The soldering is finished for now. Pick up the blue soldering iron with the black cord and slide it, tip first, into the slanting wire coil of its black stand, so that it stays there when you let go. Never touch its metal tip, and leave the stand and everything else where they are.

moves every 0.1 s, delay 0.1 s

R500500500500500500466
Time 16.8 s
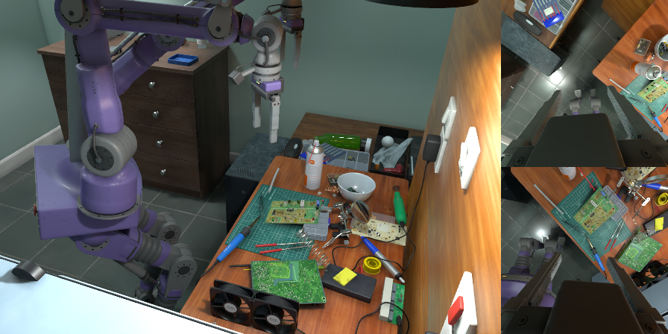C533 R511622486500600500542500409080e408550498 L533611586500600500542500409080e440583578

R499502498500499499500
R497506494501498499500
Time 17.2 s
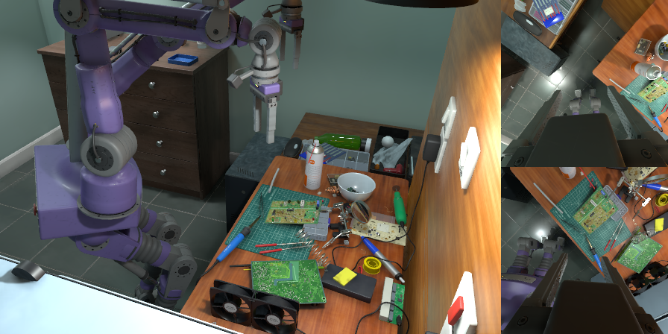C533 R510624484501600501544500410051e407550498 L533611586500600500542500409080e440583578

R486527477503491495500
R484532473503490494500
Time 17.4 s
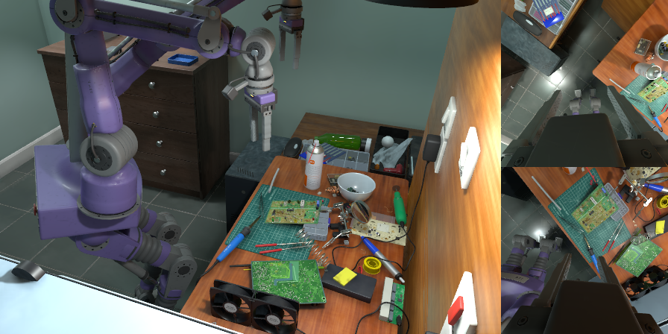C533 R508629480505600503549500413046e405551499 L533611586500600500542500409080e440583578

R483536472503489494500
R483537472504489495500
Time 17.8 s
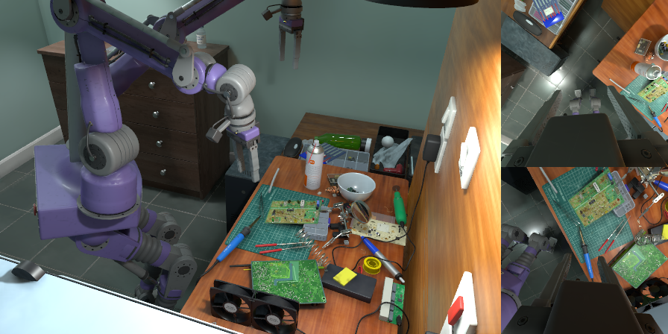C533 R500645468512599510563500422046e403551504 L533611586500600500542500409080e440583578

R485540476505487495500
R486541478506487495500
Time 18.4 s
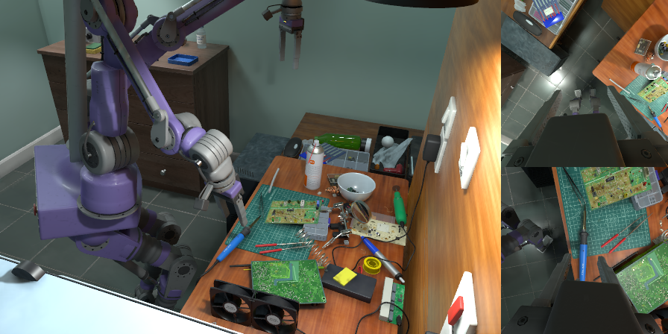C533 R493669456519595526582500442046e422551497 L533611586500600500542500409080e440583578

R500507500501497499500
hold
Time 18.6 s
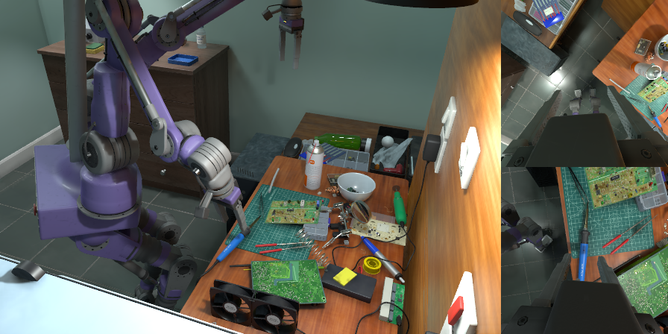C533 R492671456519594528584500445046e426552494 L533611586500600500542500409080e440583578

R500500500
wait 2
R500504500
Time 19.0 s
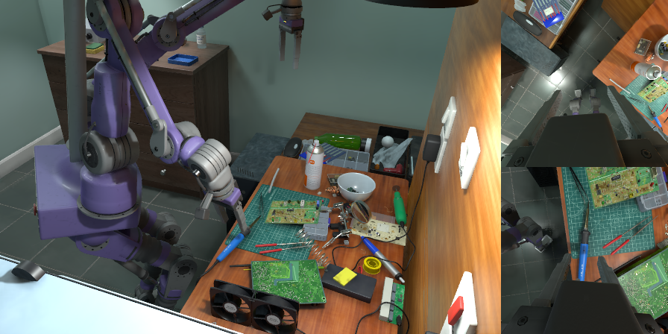C533 R492671456519594528584500446046e427552493 L533611586500600500542500409080e440583578

R500511499
R499519499
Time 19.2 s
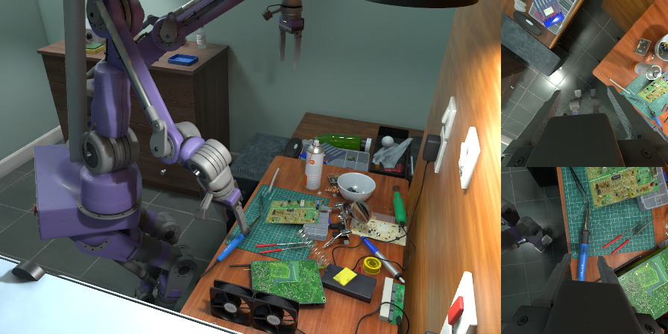C533 R492672456519594528584500446046e427552493 L533611586500600500542500409080e440583578

R499525499
R499525499500501500500
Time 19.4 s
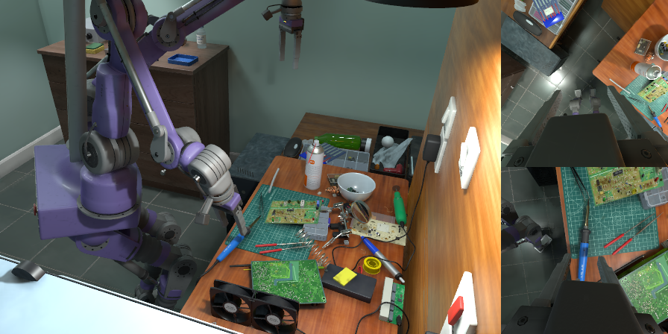C533 R492676455519594528584500446046e430552490 L533611586500600500542500409080e440583578

R500521499
R500517500
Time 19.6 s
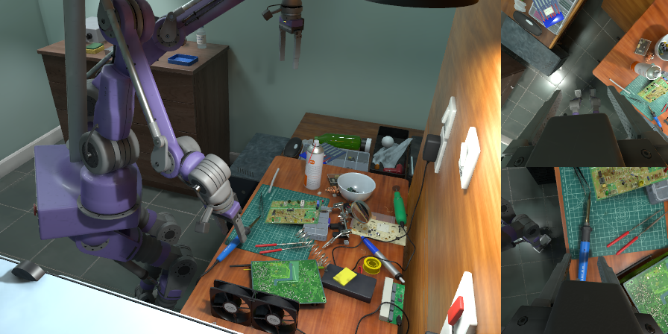C533 R492682455519594528584500445046e435554486 L533611586500600500542500409080e440583578

R500514500
R499509500
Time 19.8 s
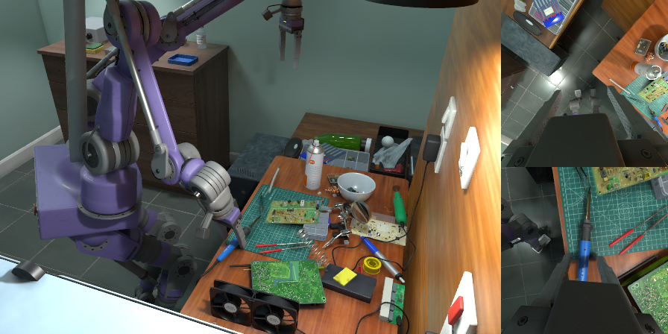C533 R492685455519594528583499445046e439555484 L533611586500600500542500409080e440583578

hold
hold
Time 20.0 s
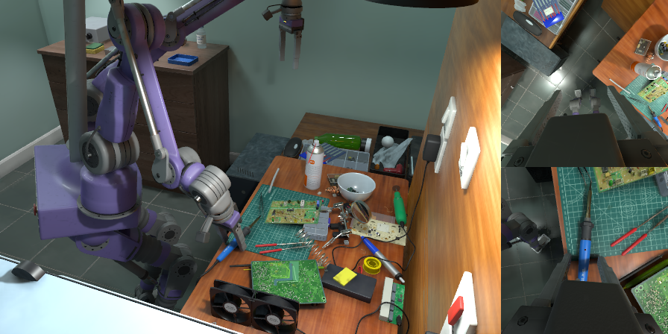C533 R492688455519594528583499445046e441556482 L533611586500600500542500409080e440583578

R500500500500500500460
R500500500500500500460
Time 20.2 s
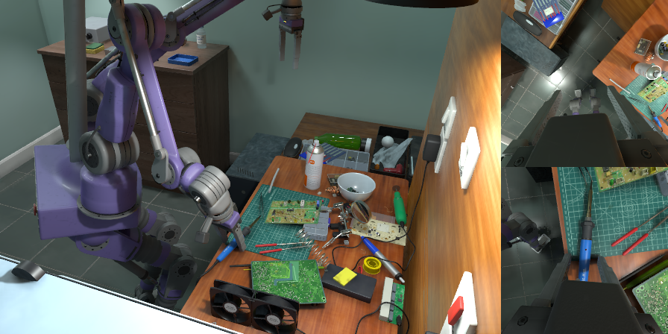C533 R492688455519594528583499445046e441556482 L533611586500600500542500409080e440583578

R501500500500500500460
R500500500500500500460
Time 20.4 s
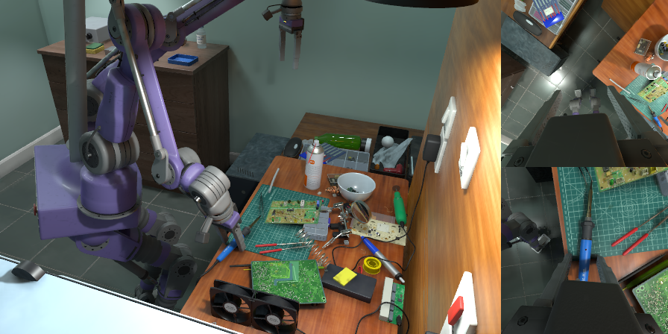C533 R492688455519594528583500445036e441556482 L533611586500600500542500409080e440583578

R500500500500500500471
hold
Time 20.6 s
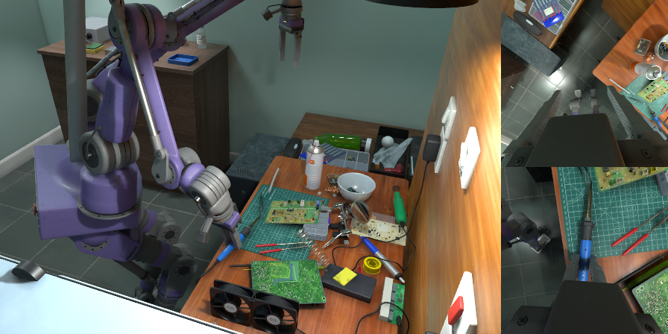C533 R492688455519594528583499445018e441556482 L533611586500600500542500409080e440583578

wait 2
R500494500
R500487500
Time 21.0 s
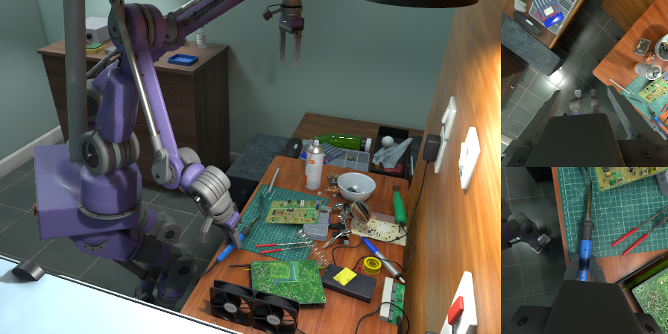C533 R492688455519594528583500445017e441556482 L533611586500600500542500409080e440583578

R501478501500502500500
R503470503500504500500
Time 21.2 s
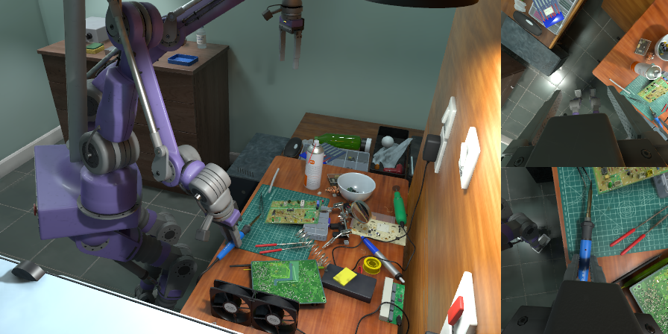C533 R492685455519594528583500445017e438555484 L533611586500600500542501409080e440583578

R504468505500510500500
R505470506500515500500
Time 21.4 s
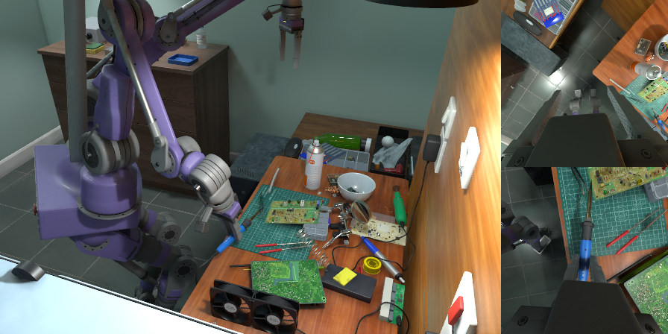C533 R493679456520594528582500442017e432553489 L533611586500600500542501409080e440583578

R505475505500518500500
R505480505500519500500
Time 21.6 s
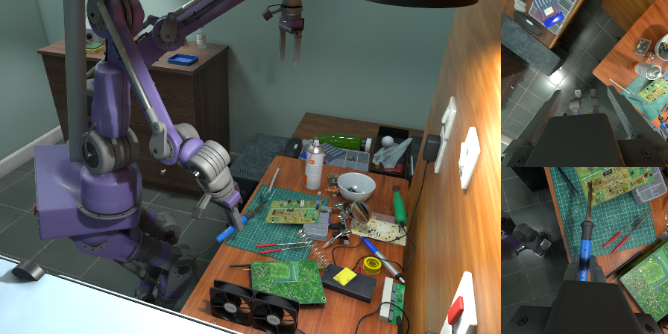C533 R493674457522594526577500436017e425551495 L533611586500600500542501409080e440583578

R505483505499519501500
R505484505498518503500
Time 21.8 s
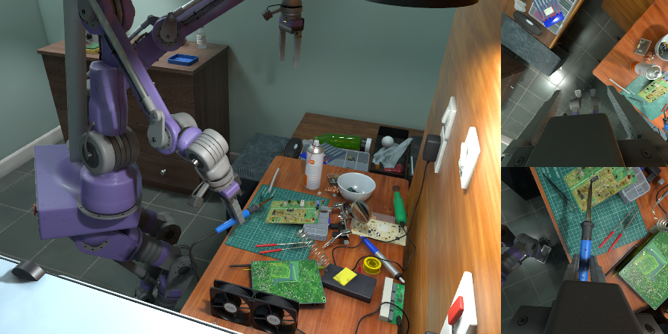C533 R495668458526594522565500424017e419551499 L533611586500600500542501409080e440583578

R505485505498518504500
R505486505498518504500
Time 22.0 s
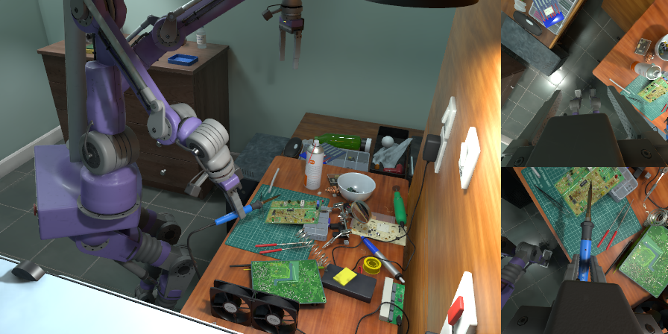C533 R496664459526595517554500416017e414551502 L533611586500600500542501409080e440583578

R505488506498517505500
R505489506498517506500
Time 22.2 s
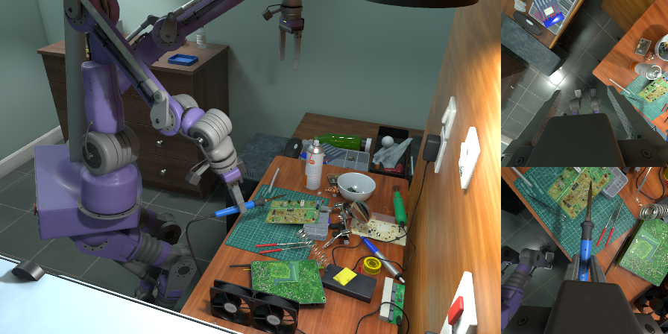C533 R497662460525596513545500410017e409551504 L533611586500600500542501409080e440583578

R505489506498517506500
R505490506498518506500
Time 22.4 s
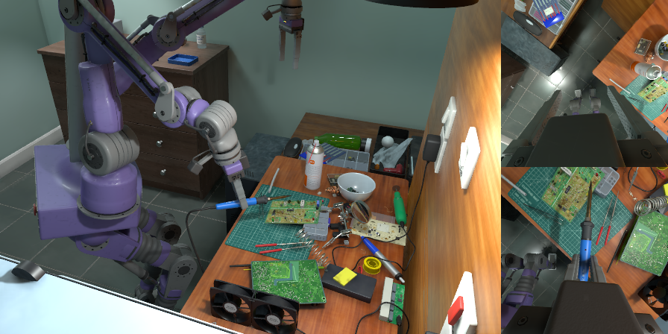C533 R498659462522597507530500404017e407551504 L533611586500600500542501409080e440583578

R505491506499518506500
R505492506500517506500
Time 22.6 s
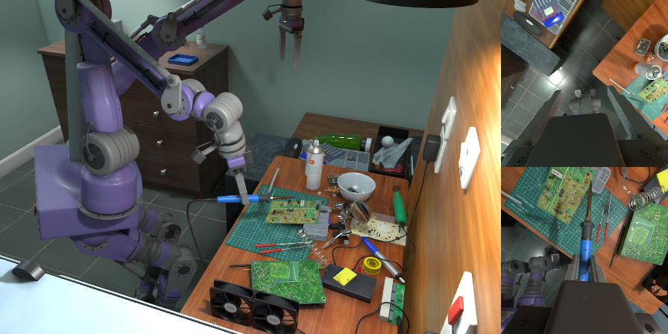C533 R499656463518598503517500401017e406551504 L533611586500600500542501409080e440583578

R505493506500517507500
R505493506501518507500
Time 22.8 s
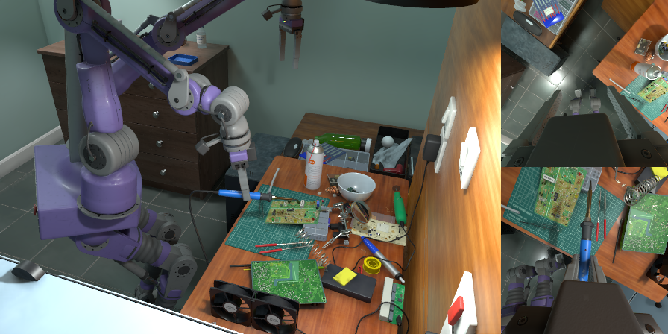C533 R500655464514599500504500400017e406551503 L533611586500600500542500409080e440583578

R505494506501518507500
R505495506501517506500
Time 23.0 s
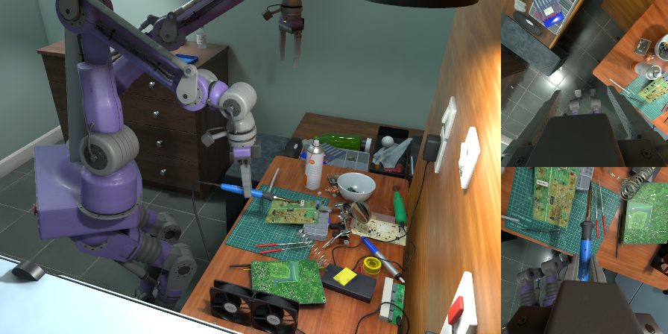C533 R501653466508600499490500400017e408551501 L533611586500600500542500409080e440583578

R504496506502517506500
R504496505502517506500
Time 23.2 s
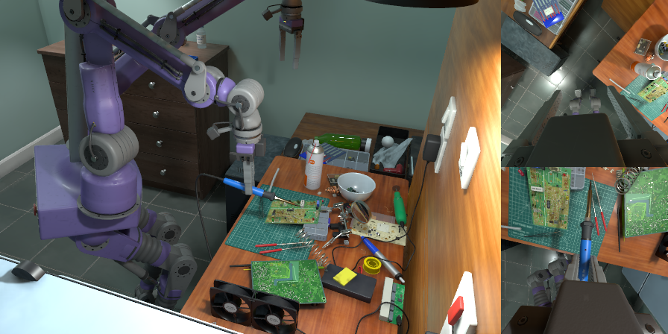C533 R502652466504600499480500402017e410551500 L533611586500600500542500409080e440583578

R505496505503517506500
R505497505503518506500
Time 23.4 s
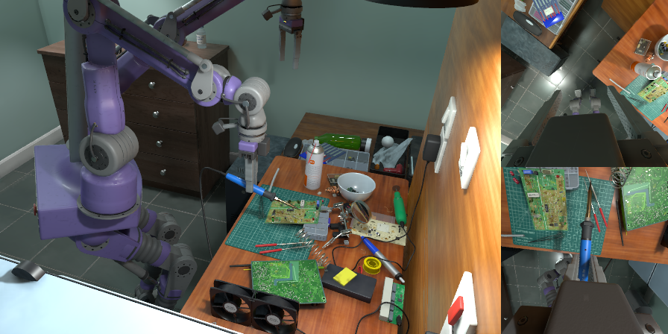C533 R503651468499600500465500406017e413550499 L533611586500600500542500409080e440583578

R505498504503518506500
R505499503503517505500
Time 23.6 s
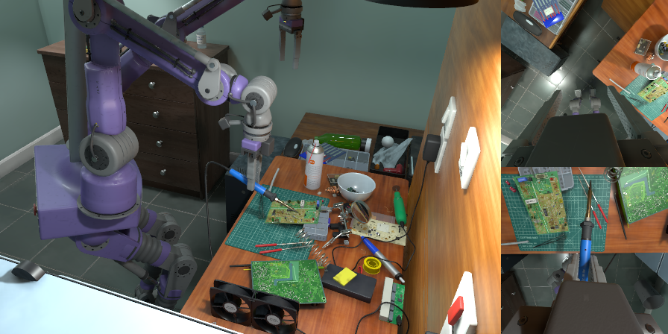C533 R504651469496600502456500410017e417551498 L533611586500600500542500409080e440583578

R505500502503516504500
R504500501503514503500
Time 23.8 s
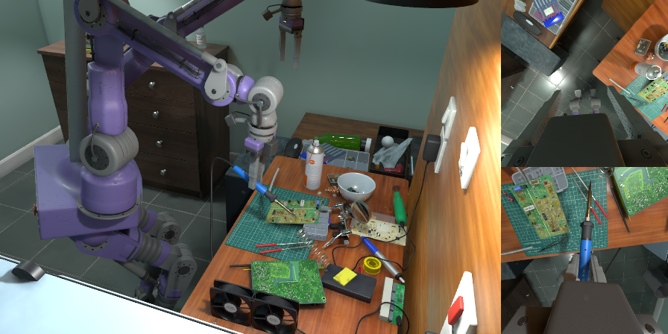C533 R505650470491599506442500419017e420551497 L533611586500600500542500409080e440583578

R504501500502510502500
R504501498501507502500
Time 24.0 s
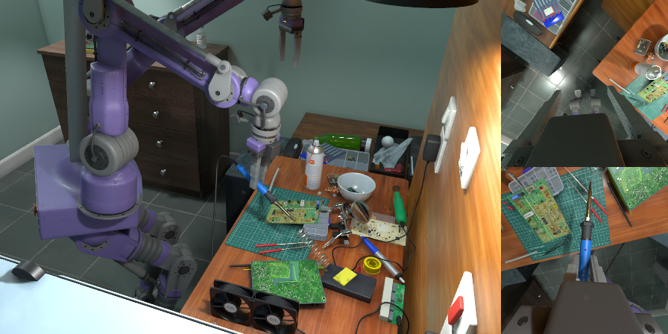C533 R506650470490599509433500426017e422551496 L533611586500600500542500409080e440583578

R503501498
hold
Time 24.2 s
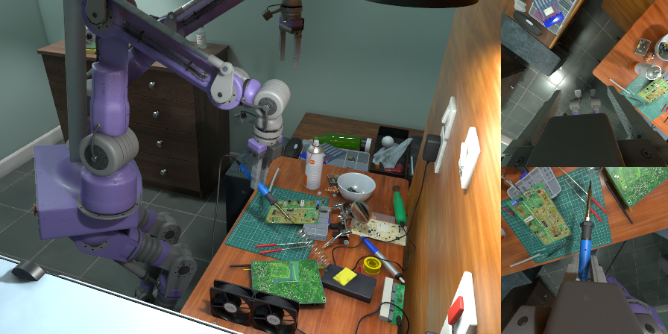C533 R507651469489599510429500429017e424551496 L533611586500600500542500409080e440583578

hold
hold
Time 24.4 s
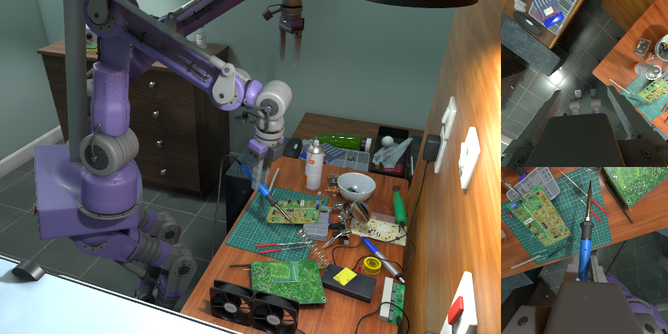C533 R508651469489599511429499430017e424551496 L533611586500600500542500409080e440583578

R504502497
R507504494501501500500
